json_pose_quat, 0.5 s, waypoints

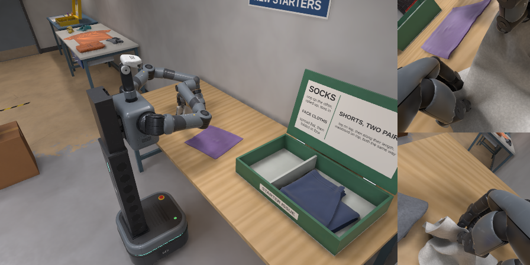R 461 225 113, -1 0 -100, -3 100 1, 0, tips 17 44 120, 25 60 124, 6 58 124, -13 53 121. L 590 208 30, 0 0 -100, 17 99 0, 0, tips 17 -43 121, 24 -58 124, 6 -58 124, -13 -53 121. Base. Camera -311 -1376 1076, 40 72 -56, 85 -52 -6
{"right": {"position": [0.461, 0.225, 0.113], "rotation": [0.006, 0.015, -1.000, -0.002], "gripper": 0.000, "thumb": [0.017, 0.044, 0.120], "index": [0.025, 0.060, 0.124], "middle": [0.006, 0.058, 0.124], "ring": [-0.013, 0.053, 0.121]}, "left": {"position": [0.590, 0.208, 0.030], "rotation": [0.001, 0.083, 0.997, 0.000], "gripper": 0.000, "thumb": [0.017, -0.043, 0.121], "index": [0.024, -0.058, 0.124], "middle": [0.006, -0.058, 0.124], "ring": [-0.013, -0.053, 0.121]}, "base": [0.000, 0.000, 0.000]}

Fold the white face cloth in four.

{"right": {"position": [0.463, 0.232, 0.127], "rotation": [0.005, 0.024, -1.000, 0.002], "thumb": [0.023, 0.074, 0.103], "index": [0.023, 0.036, 0.113], "middle": [0.006, 0.046, 0.119]}, "left": {"position": [0.604, 0.219, 0.073], "rotation": [0.003, 0.044, 0.999, 0.006], "thumb": [0.022, -0.074, 0.103], "index": [0.023, -0.037, 0.115], "middle": [0.006, -0.047, 0.119]}}
